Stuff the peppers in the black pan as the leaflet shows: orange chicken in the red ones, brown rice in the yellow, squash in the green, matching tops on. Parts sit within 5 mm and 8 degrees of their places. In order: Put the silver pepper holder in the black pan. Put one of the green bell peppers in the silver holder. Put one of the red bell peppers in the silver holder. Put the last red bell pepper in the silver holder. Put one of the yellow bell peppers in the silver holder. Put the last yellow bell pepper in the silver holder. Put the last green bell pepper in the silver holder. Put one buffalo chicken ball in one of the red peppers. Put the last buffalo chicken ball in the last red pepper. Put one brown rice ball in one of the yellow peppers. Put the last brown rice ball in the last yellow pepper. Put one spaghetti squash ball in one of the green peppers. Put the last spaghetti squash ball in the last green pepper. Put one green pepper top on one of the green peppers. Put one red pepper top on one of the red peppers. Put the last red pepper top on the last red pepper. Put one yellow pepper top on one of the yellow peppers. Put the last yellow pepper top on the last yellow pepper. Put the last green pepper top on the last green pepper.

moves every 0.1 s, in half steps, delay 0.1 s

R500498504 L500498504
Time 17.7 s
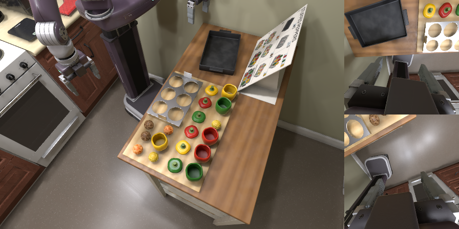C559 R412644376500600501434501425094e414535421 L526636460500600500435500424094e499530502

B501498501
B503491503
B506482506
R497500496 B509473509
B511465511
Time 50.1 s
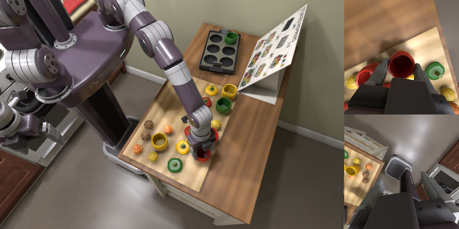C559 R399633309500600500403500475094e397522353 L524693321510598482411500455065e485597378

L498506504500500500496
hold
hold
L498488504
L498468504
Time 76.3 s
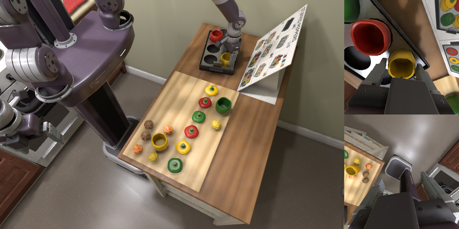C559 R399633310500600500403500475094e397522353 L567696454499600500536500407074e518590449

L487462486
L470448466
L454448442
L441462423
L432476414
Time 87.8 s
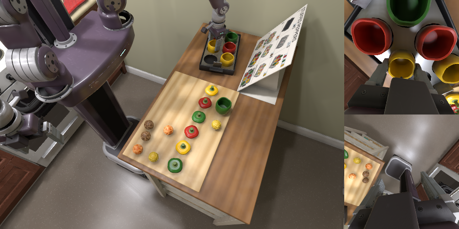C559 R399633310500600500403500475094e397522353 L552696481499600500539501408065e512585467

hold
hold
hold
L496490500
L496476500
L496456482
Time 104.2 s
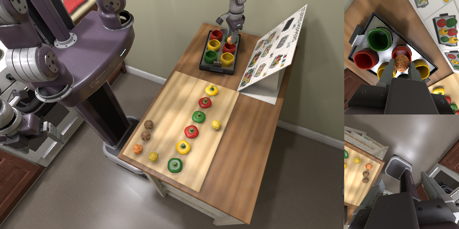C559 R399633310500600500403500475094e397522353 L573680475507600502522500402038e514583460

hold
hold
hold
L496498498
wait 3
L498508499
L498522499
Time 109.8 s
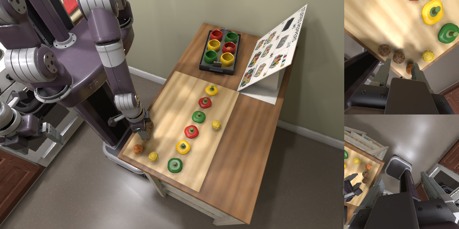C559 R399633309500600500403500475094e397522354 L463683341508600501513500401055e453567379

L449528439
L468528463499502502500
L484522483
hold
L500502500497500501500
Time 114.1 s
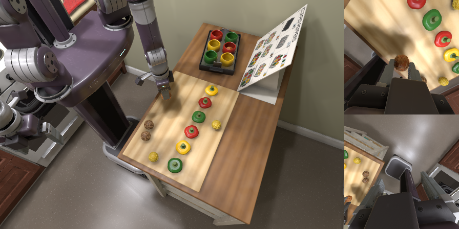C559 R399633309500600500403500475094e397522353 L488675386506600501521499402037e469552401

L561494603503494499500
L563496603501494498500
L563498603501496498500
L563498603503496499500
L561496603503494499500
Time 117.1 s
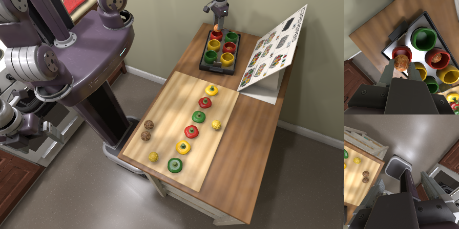C559 R399633310500600500403500475094e397522354 L558680503506600502538500407037e509577478

hold
hold
hold
L498510499
L498524499
L498538499
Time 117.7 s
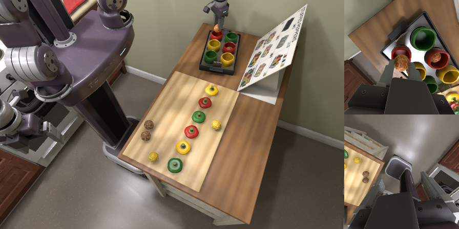C559 R399633310500600500403500475094e397522354 L558681502506600502538500407037e509577477

L498542499
L496534498
L498520499
L496508498
hold
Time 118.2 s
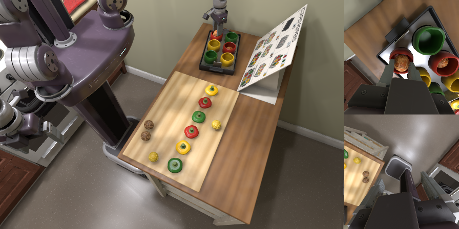C559 R399633310500600500403500475094e397522354 L558690502506600502538500407037e511585478

hold
hold
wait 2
L498498499500500500510
L498498499500500500509
hold
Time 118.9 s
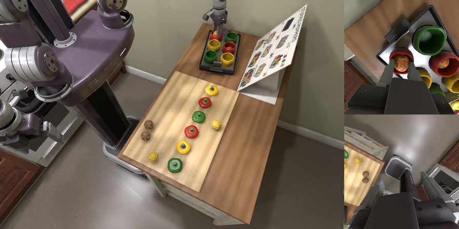C559 R399633310500600500403500475094e397522354 L558691502506600502538500407037e511585478

hold
L497490496
L493478492
L481468472500502500500
L462464444500508500500
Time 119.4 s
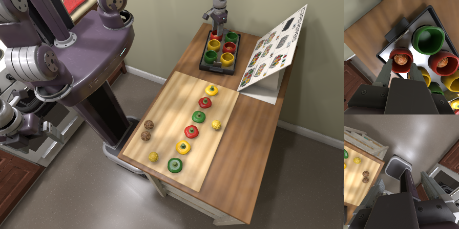C559 R399633310500600500403500475094e397522354 L558689502507600502538500407046e510583478

L447464420500516500500
L437472405501526503500
L433480401500532504500
L433486401500536504500
L433488401499536502508
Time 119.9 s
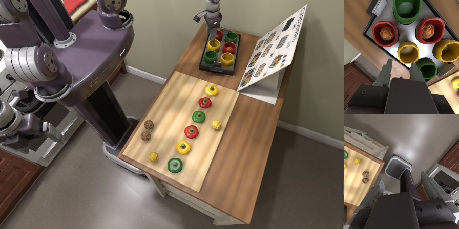C559 R399633310500600500403500475094e397522354 L545682482506600502521501402046e508565468

L433492401499536502500
L431494400501536503500
L431494400500536504500
L433496401500536504500
L433498401499536502500
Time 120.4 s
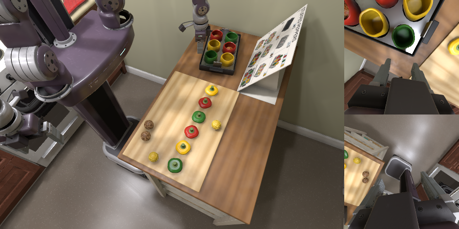C559 R399633310500600500403500475094e397522354 L528680457505600501490502401054e507556453

L432498398499536502500
L432498398501536503500
L434498399501536503500
Re500502500 L433500401501538503500e484498401
L435500400499536502500
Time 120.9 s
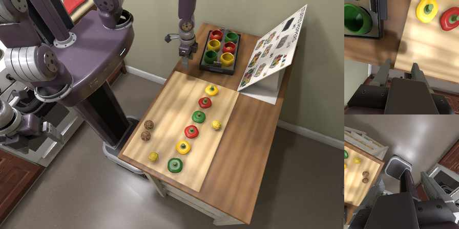C559 R399633310500600500403500475094e397522354 L511680431504600500459502409054e504553431

L434500402499536502500
L434500402498536504500
L434500402498536504500
L434502402498536504500
L434504402499536502500
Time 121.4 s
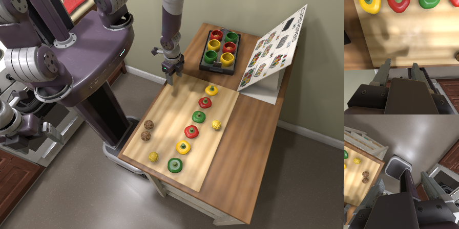C559 R399633309500600500403500475094e397523354 L495680405503600500432502427054e493553405

L434506402499536502500
L434506402498536504500
L436508403498536504500
Re500502500 L440510407499536502500e436514441
Re500502500 L443514411499532502500e440520446
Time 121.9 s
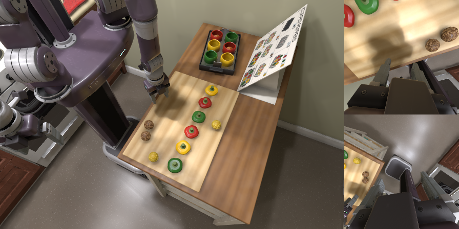C559 R399633309500600500403500475094e397523354 L478682380501600500412501452054e474555385

L447522413500526500500e439530452
L453528423500520500500e449536459
L466530448e467536469
L482526475e485528481
Le496516491
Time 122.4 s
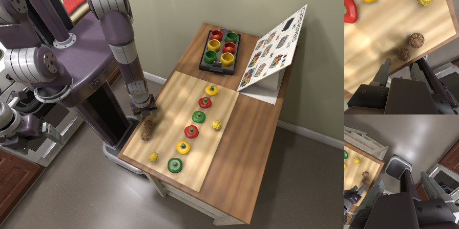C559 R399633309500600500403500475094e397523354 L465688360500600501404501471054e461563373

hold
hold
L499500502500502500500
hold
hold
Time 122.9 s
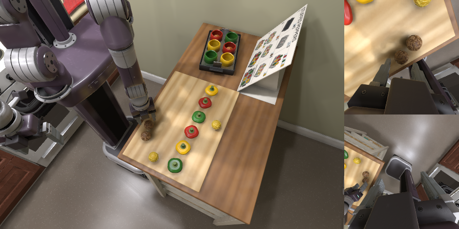C559 R399633309500600500403500475094e397522354 L465690359500600500404500471054e460564372

L499506502
L498516504
L498530504
L499538502
L501534503
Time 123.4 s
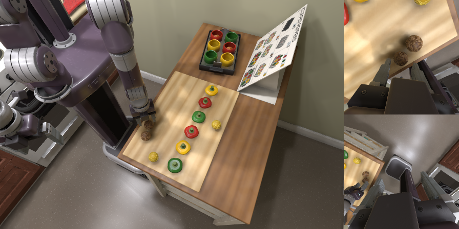C559 R399633309500600500403500475094e397522354 L464693359500600501404500472054e460568371

L501524503498500499480
L501512503
hold
hold
hold
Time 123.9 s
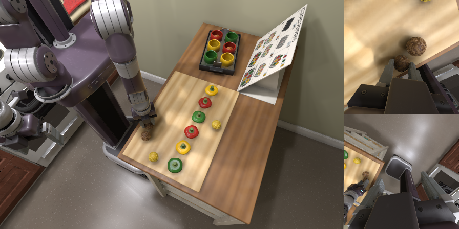C559 R399633309500600500403500475094e397522354 L464699359500600500404500472038e461573369

L498500504500500500496
hold
hold
hold
L499486502
L503466504
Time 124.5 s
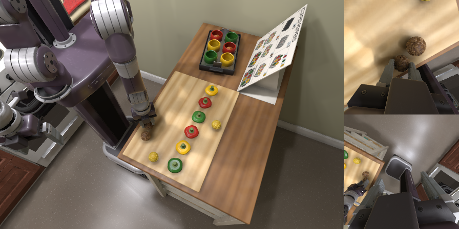C559 R399633309500600500403500475094e397522354 L464699359500600500404500472038e461573369

L518442517500494500500
L539428534500488500500
L558432553500480500500
L573446568502472501500
L581462574502468501500
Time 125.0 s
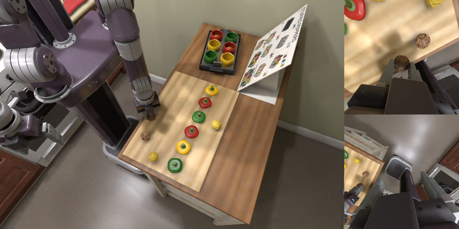C559 R399633309500600500403500475094e397522354 L471685365500600499407500464038e466560377

L584472576500466500500
L586478577500466500500
L587482580500466500500
L587488580500468500500
L587492580500468500500
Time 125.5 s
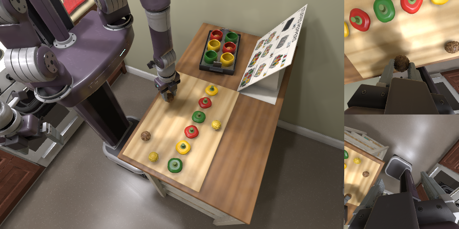C559 R399633309500600500403500475094e397522353 L492678385500600500421500439038e484552393

L588494581500466500500
L588496583501466498500
L586500582501466498500
L588500583501466498500
L588498583503466499500
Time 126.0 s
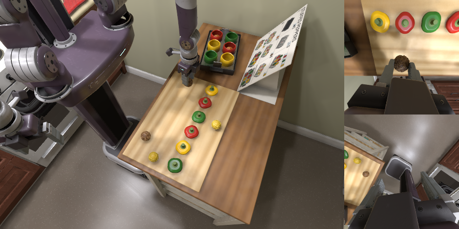C559 R399633309500600500403500475094e397522354 L514677405500600499442499418038e499553413

L588498583503468499500
L587500580501468498500
L587500580501466498500
L586500582501466498500
L586500582501466498500
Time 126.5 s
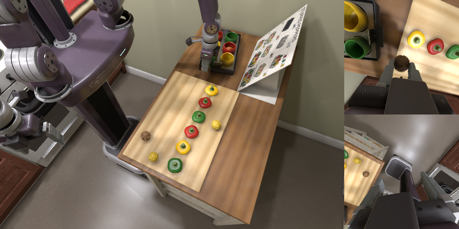C559 R399633310500600500403500475094e397522354 L535677424499600499465499406038e508557430

L587502580501466498500
L587502580501468498500
L583504578502472496500
L575506572504478497500
L556508552503486499500
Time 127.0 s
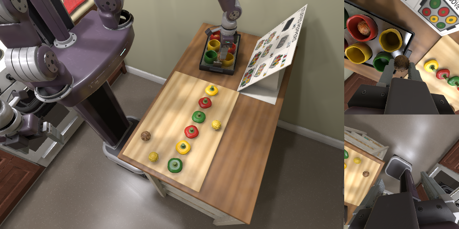C559 R399633310500600500403500475094e397522354 L559678446499600499496499400038e515568445

L534510534
L515506515
L504500505
hold
hold
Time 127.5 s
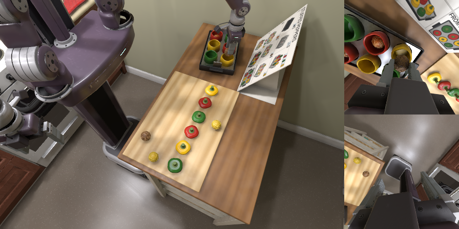C559 R399633310500600500403500475094e397522354 L567680454500600500502500400038e517576449

hold
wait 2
L496496503
hold
hold
L498498499
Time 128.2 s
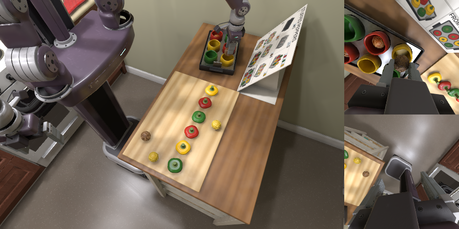C559 R399633310500600500403500475094e397522354 L567680454500600500502500400038e517576449

hold
L498504499
L498514499
L498528499
L500542500
L500542500
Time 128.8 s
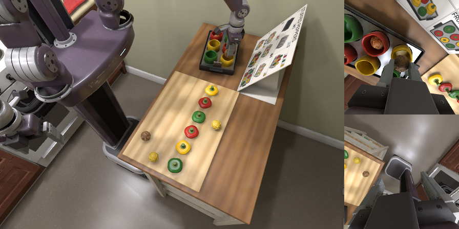C559 R399633310500600500403500475094e397522354 L568684454499600500503500400038e518579449

L497528501
L497512501
L496504500
hold
hold
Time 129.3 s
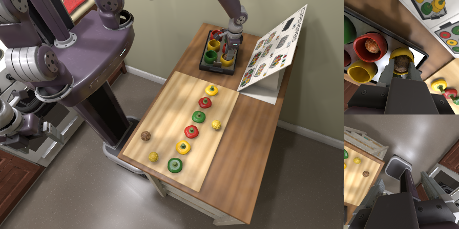C559 R399633310500600500403500475094e397522354 L568691454500600500503500400038e519585449

hold
L498498499500500500510
L498498499500500500509
hold
L497496501
L496490500
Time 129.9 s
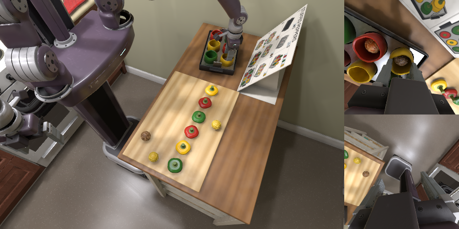C559 R399633310500600500403500475094e397522354 L568691454499600500503500400047e519585449

L493478496
L478468482
L456462459
L436464437
L423472423
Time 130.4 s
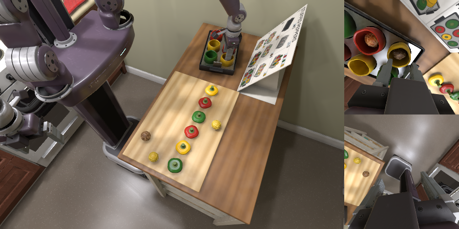C559 R399633310500600500403500475094e397522354 L564685450500600500503500400047e517577447

L419480418
L416484419499502502500
L416488419499502502508
L418492420499502502500
L419494418499502502500
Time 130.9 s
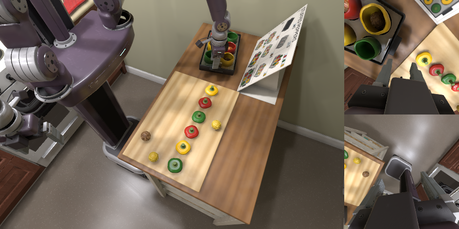C559 R399633310500600500403500475094e397522354 L544680430500600501502501400047e511562433

L417496418
L417496418499502502500
L416498419
Re502500501 L419498418e469486427
L418498420499502502500
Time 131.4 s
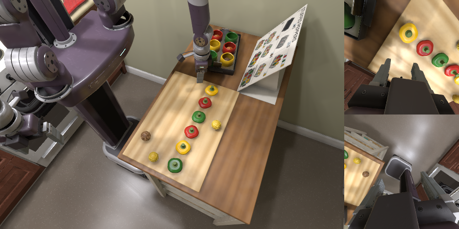C559 R399633309500600500403500475094e397522354 L523680408500600501500501400055e503557416

L418502420
L416502419498502499500
L417500418498502499500
L417500418
L419502418499502502500
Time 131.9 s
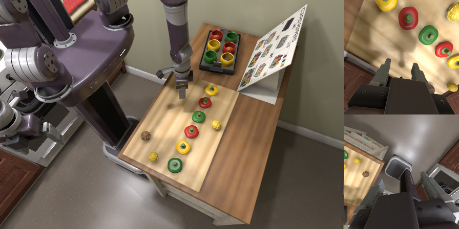C559 R399633309500600500403500475094e397522354 L503680387501600500499500400055e491555397

L418504420
L418504420499502502500
L418506420
L418508420497502501500
L418512420
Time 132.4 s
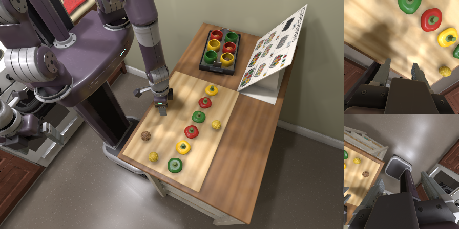C559 R399633309500600500403500475094e397522354 L482681366500600501498501400055e473557381

L421520422
L427526428499502502500
L442530442
L464530465
L482522486
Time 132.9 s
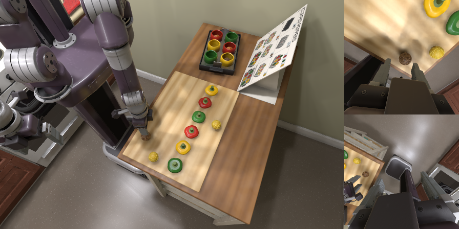C559 R398633309500600500403500475094e397522354 L464686347501600501496501400055e457564371

L495512497
hold
L499500502
hold
hold
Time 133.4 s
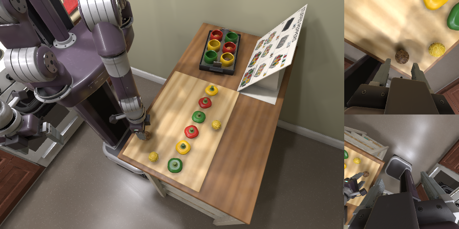C559 R399633309500600500403500475094e397522354 L462690345500600500496500400055e456568369

hold
L503498504
hold
hold
hold
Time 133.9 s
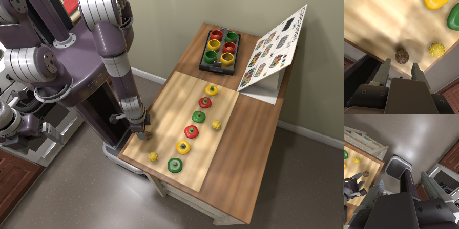C559 R399633309500600500403500475094e397522354 L462690345500600500496500400055e456568369

L499508502
L499518502
L501532503
L501540503
L499536502
L499524502498500499480
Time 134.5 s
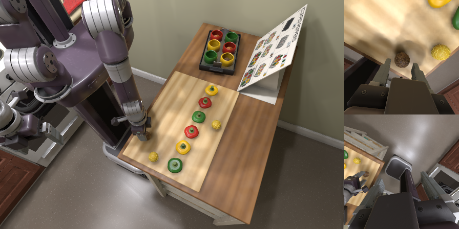C559 R399633309500600500403500475094e397522354 L462696345500600500496500400055e457573368

L499510502
L501504503
hold
hold
L499504502500500500495
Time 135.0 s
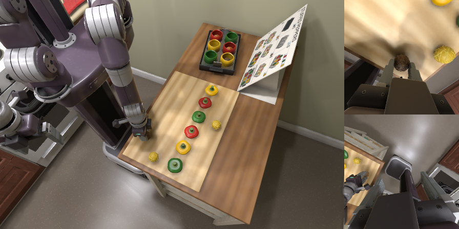C559 R399633309500600500403500475094e397522354 L462699345500600500496500400038e457576367

hold
hold
L501488503
L502468508
L515444524
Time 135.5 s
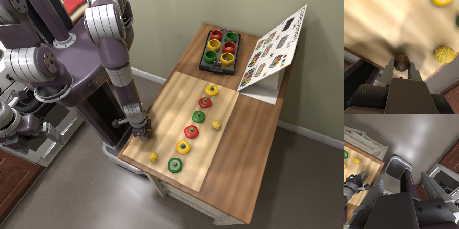C559 R399633309500600500403500475094e397523354 L462698345500600500496500400038e456575367

L528430545500498500500
L543434568500496500500
L554448585502494501500
L562462592503494499500
L563472595503494499500
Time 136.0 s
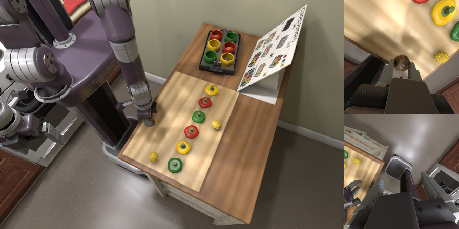C559 R399633309500600500403500475094e397522354 L470684358500600499499499400038e464559376

L564478597503494499500
L564482597502494501500
L565486600502494501500
L565488595500494500500
L567490596500494500500
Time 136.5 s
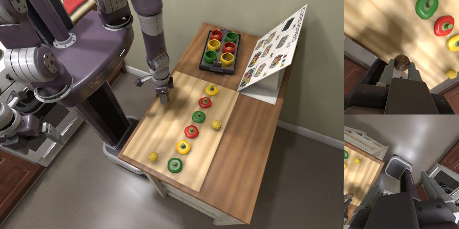C559 R399633309500600500403500475094e397522354 L485679380500600500503500400038e480553390

L568492595500494500500
L568492595503494499500
L568492595503494499500
L569492596503494499500
L569494596503494499500
